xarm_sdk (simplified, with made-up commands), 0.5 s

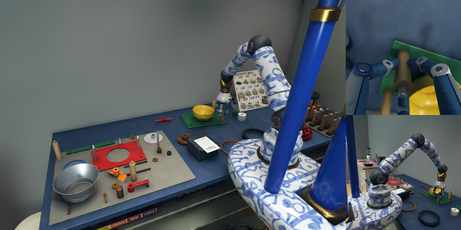R 563 -83 71, 1 -1 -100, 35 94 0, 16, tips 0 -17 145, 13 8 146, -14 9 145. Base. Camera -411 661 686, 82 -34 -47, -39 -92 0
arm.set_servo_cartesian([562.6, -83.2, 71.3, -179.9, 0.9, 159.7])
arm.set_gripper_position(99)
arm.move_thumb(0.0, -17.0, 145.5)
arm.move_index(13.1, 8.2, 145.5)
arm.move_middle(-13.8, 8.6, 145.0)
base.move(0.0, 0.0, 0.0)

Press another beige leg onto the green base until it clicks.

arm.set_servo_cartesian([562.5, -83.1, 70.6, -180.0, 0.6, 159.6])
arm.set_gripper_position(117)
arm.move_thumb(0.0, -19.0, 145.7)
arm.move_index(14.8, 9.6, 146.2)
arm.move_middle(-15.6, 10.0, 145.6)
base.move(0.0, -0.1, 0.0)
